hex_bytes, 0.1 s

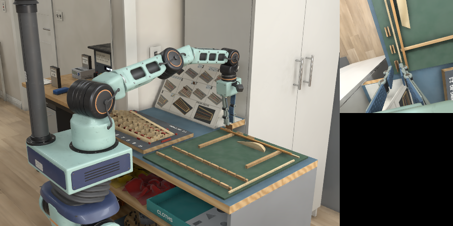R 254 640 1767, 5 100 6, -75 8 -66, 21. Base. Camera 701, 0 33 95, 100 1 0

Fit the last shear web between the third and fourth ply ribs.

800806845800800800D90800800800
